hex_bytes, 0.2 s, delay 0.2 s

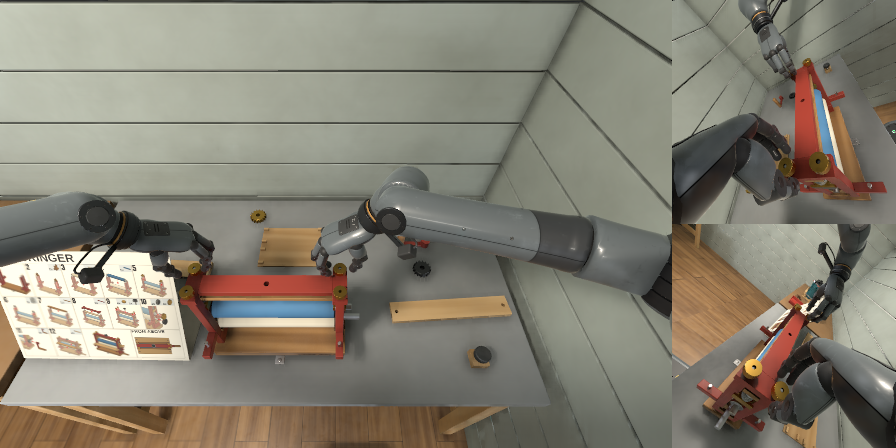R 9 563 350, 1 100 0, -100 1 -3, 35, tips 17 21 124, 26 72 125, 6 72 125, -13 40 66. L -294 557 344, 0 100 0, -90 -1 -44, 35, tips 17 -21 123, 26 -72 125, 6 -73 125, -13 -40 67. Base. Head 0 50. Camera 851, 0 77 64, 100 0 0

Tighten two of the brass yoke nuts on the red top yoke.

8037FD7FA8007E8577A2780080080080080080080080080080080080080E7FD7FF80F80D585A0C800800800800800800800800800800800800800800800800800
